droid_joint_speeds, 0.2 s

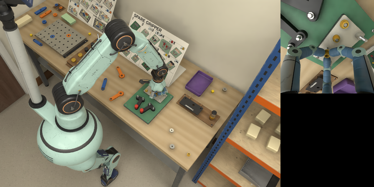R joints 24 35 110 6 28 -35, 407 -195 43, -1 0 -100, 100 9 -1, 11, tips 0 -14 133, 11 7 133, -12 6 133. Torso joints 286. Base. Camera -305 -655 1322, 43 35 -83, 64 -77 0

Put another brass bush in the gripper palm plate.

[0.00, 0.04, -0.03, 0.00, -0.02, 0.02, 1.00, 0.000, 0.000, 0.000, 0.000, 0.000, 0.000, 0.000, 0.000, 0.000, 0.000, 0.000, 0.000, 0.00]
